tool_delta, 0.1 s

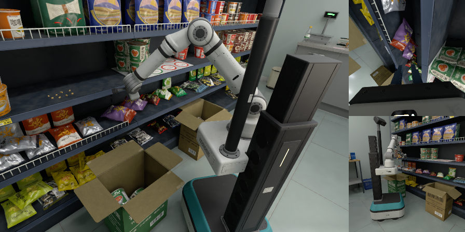R -210 499 1024, -19 64 74, -42 -74 53, 22. Base. Camera 1330, 4 52 85, 100 -8 0

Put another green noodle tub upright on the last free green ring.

R533441495515507493500 B500500500
